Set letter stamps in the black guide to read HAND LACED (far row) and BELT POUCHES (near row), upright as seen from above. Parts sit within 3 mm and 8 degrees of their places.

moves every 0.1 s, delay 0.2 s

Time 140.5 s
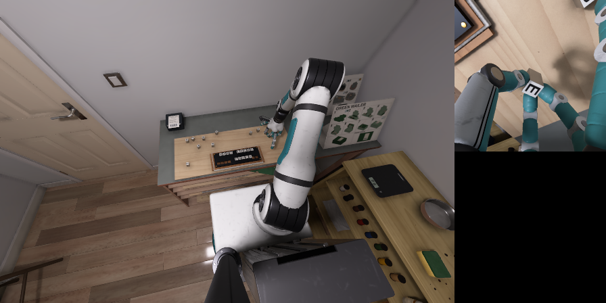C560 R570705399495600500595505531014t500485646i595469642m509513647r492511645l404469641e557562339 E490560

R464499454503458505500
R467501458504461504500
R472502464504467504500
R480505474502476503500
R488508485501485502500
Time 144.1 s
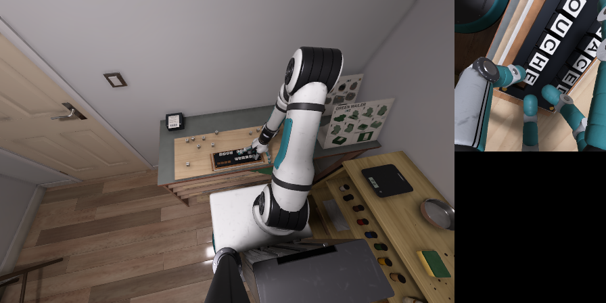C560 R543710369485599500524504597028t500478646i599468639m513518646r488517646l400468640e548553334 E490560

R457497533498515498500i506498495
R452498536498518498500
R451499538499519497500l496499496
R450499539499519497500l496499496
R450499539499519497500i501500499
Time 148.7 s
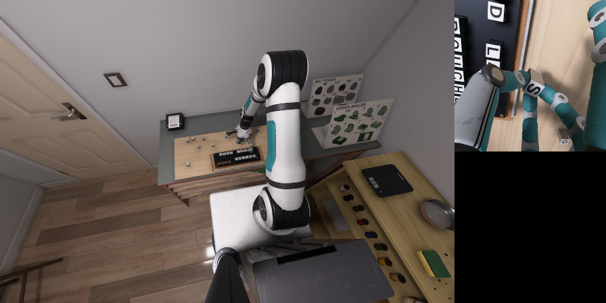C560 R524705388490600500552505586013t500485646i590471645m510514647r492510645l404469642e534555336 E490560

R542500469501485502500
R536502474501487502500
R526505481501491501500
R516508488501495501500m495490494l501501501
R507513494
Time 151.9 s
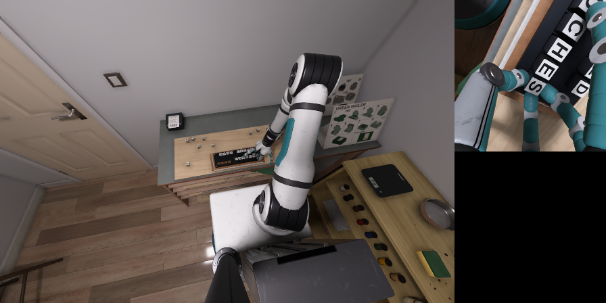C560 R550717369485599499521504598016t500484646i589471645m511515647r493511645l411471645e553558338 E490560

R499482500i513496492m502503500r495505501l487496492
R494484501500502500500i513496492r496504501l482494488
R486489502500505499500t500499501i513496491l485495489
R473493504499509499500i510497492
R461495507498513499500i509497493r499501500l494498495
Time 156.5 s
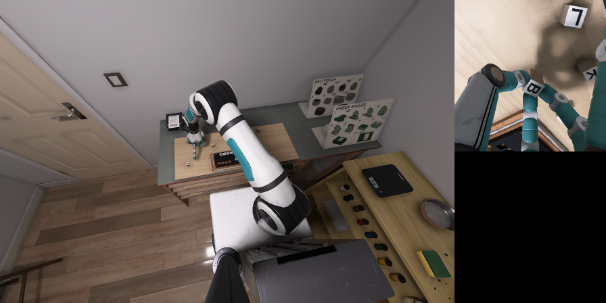C560 R451712388500600500597500522014t500485646i604466637m510514647r492510646l397466637e493574334 E490560

R537493468500468500500
R542497464500463500500l505501503
R544499462499461500500
R543499463499462499500
R539500466500466499500
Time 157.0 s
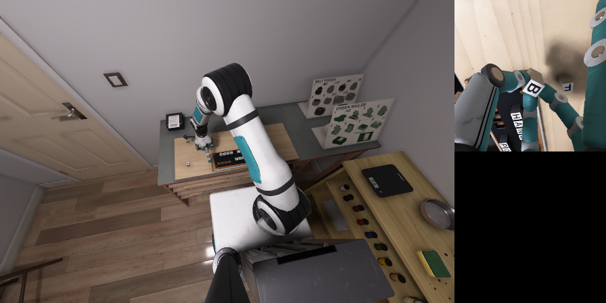C560 R467705375500600501575500566013t500485646i597469642m510513647r493510646l403469642e500558327 E490560

R534502471500470500500
R524505479500478500500
R515508487500487499500
R507512494500494499500
R503515497
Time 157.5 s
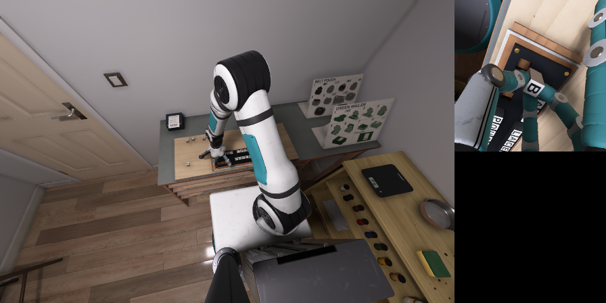C560 R485707359499600500527500596013t500485646i597469642m510513647r493510646l407469644e507551324 E490560

R502513499
R501508500
R501503500
hold
hold
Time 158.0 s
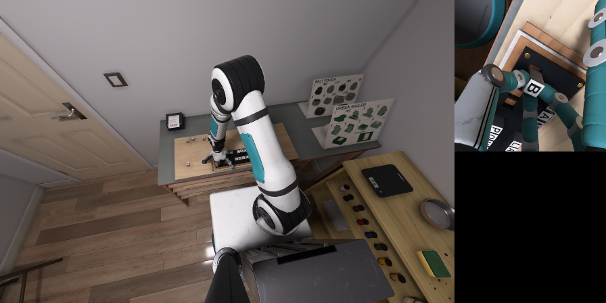C560 R487713357501600500522500598013t500485646i597469642m510513647r493510646l407469644e505555327 E490560

R500500499500499501500
hold
R501501499500499500500
R501501499m495490494r503496497
R501503499
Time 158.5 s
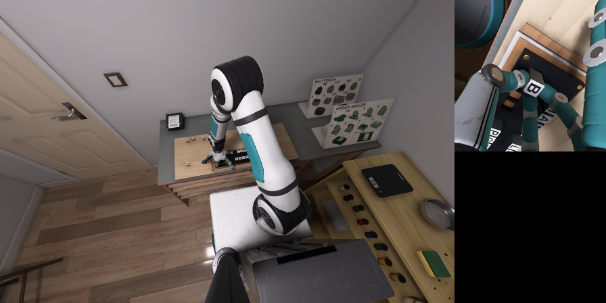C560 R486714357500600500521500598013t500485646i597469642m510513647r493510646l407469644e505556327 E490560

R501503499
R501502499
hold
hold
hold
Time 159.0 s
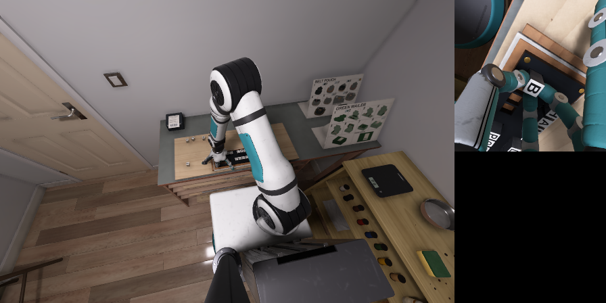C560 R486716357500600500520500598013t500485646i597469642m510513647r493510645l407469644e504557328 E490560

R501501500r503497498
R501502500t500507496i502499499m497493496r502498499
R501502500t500502499i501500500m499498499r501499500
R501501499t500499500m501500500r500500499
Rr500500499
R501498499t500499500m500501500r499501500
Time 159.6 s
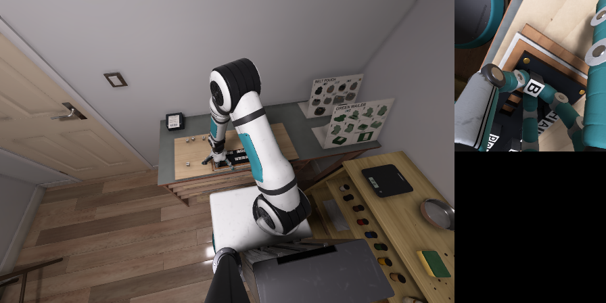C560 R486717357500600500521500598014t500485646i598468642m510514647r492510646l407469644e504558329 E490560

R501495499m501501500
R501491499t500497499m502502499r498503500l499500499
R501485499t500495499i507497495m503504499r496506500l493498495
R502481500t500495500i508497494l488496492
R505484504500498500500t500497501i512496490r497505501l487496491
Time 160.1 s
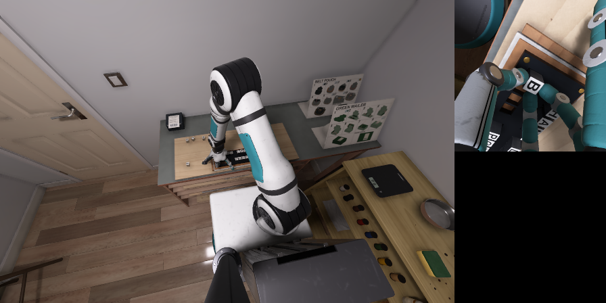C560 R486715357500600500520500598018t500482646i596469643m511515647r491512646l407469644e504556328 E490560

R510490509500496500500i508497493r498503501l488497491
R519494518500493500500i508497494l491498493
R527496527500489500500l494498495
R534498535500486500500i504499497
R538499539500484500500i504499497
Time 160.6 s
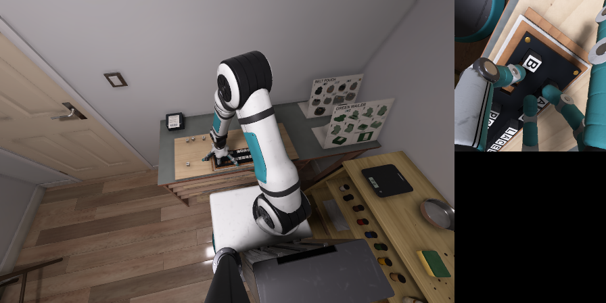C560 R491709362500600500515500599029t500477647i603466637m514519646r487518646l391465632e510552327 E490560

R539499542500483500500i504499497
R539499541500483500500i504499496
R539499541501483499500i504499496
R540499541501483499500i504499496
R539499541500483500500i503499497
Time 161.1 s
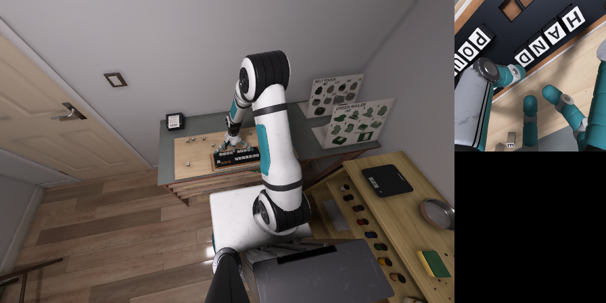C560 R509708382499600500486500599029t500477647i609465633m514519646r487518646l388463630e522556335 E490560

R539499541500483500500
R539499541501483499500
R539499540501483499500
R535501536501485500500
R530505531501487500500
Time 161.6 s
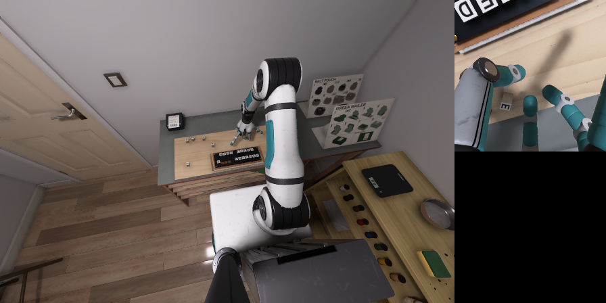C560 R530708405500600500455500589029t500477647i613464629m514519646r487518646l388463630e534564343 E490560

R521510522501491500500
R513514513500495500500
R506513506
R502509501501499499500
R500504499
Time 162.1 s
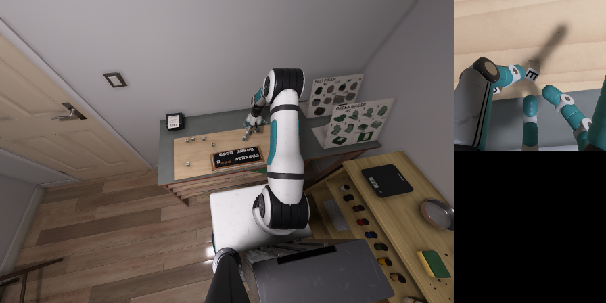C560 R544713419499600500438500578029t500477647i613464629m514519646r487518646l388463630e542575350 E490560

R500501498
hold
hold
R499503500
R498507500t500502500m499499500r500499500
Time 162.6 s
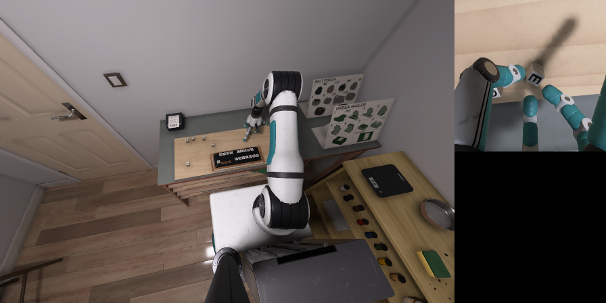C560 R544715420500600500437500578029t500477647i613464629m514519646r487518646l388463630e542577351 E490560

R499510500t500501500
R500510500t500504498i499500501m498498499r502498499
R500509499t500501500i500499500m500500501r501500500
R500505499t500504500m498497500r502497500
Rt500507501m496495501r504495501
